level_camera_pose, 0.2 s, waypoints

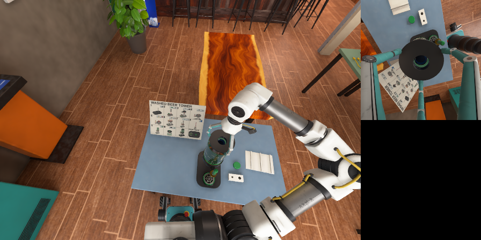R 208 687 306, 0 100 0, -83 0 -56, 120, tips 0 -65 199, 58 34 200, -58 34 200. Base. Camera 1114, 0 85 53, 100 0 0
R552672326500600500417500444120t500500500i500500500m500500500 B500500500

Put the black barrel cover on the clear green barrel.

R553672326493600505417497444106t500519500i473485499m527486499
